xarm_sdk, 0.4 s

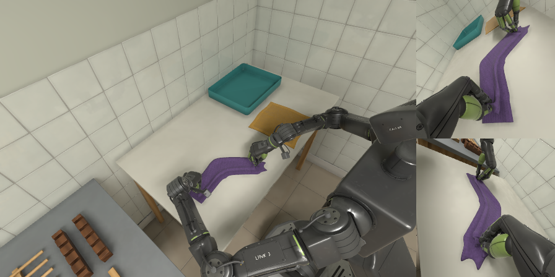R 432 16 827, 1 1 -100, 69 72 1, 0, tips 13 44 123, 22 51 126, 4 54 125, -13 54 123, -29 55 110. L 520 315 827, 0 -2 -100, -53 85 -2, 0, tips 15 -39 125, 21 -53 126, 4 -54 125, -13 -52 122, -29 -55 110. Base. Camera 81 563 1722, 53 -40 -75, -66 -75 -6
right.set_servo_cartesian([432.4, 15.6, 826.9, 179.2, -0.3, 136.4])
right.set_gripper_position(0)
right.move_thumb(13.1, 43.8, 123.3)
right.move_index(22.1, 50.6, 125.5)
right.move_middle(3.8, 54.4, 125.2)
right.move_ring(-13.1, 53.9, 122.6)
right.move_little(-29.3, 55.3, 110.3)
left.set_servo_cartesian([519.9, 315.2, 827.2, -178.9, -0.3, -148.3])
left.set_gripper_position(0)
left.move_thumb(14.9, -38.8, 124.9)
left.move_index(21.3, -52.7, 126.3)
left.move_middle(4.0, -53.6, 124.9)
left.move_ring(-12.5, -51.8, 121.8)
left.move_little(-29.3, -55.3, 110.2)
base.move(0.0, 0.0, 0.0)

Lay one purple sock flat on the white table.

right.set_servo_cartesian([427.1, 10.7, 832.0, 179.2, -0.4, 136.4])
right.set_gripper_position(335)
right.move_thumb(14.6, 20.4, 124.5)
right.move_index(21.0, 73.6, 126.0)
right.move_middle(3.7, 73.5, 125.4)
right.move_ring(-13.1, 73.7, 122.0)
right.move_little(-28.1, 75.4, 109.1)
left.set_servo_cartesian([516.5, 321.0, 831.3, -179.0, -0.4, -148.3])
left.set_gripper_position(343)
left.move_thumb(15.1, -19.1, 124.4)
left.move_index(20.9, -74.2, 125.1)
left.move_middle(4.0, -73.1, 125.5)
left.move_ring(-13.1, -73.1, 121.9)
left.move_little(-28.1, -75.4, 109.1)
base.move(0.0, 0.1, 0.0)
